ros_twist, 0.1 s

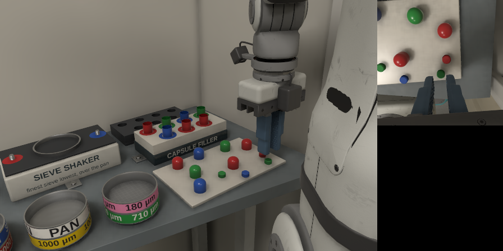R 302 -158 45, 0 0 -100, 3 -100 0, 17. Camera -38 210 305, 78 -47 -41, -54 -84 -5

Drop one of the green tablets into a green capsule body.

twist: {linear: {x: -0.004, y: -0.009, z: -0.060}, angular: {x: 0.00, y: 0.00, z: 0.00}}
gripper: {position: 0.017}
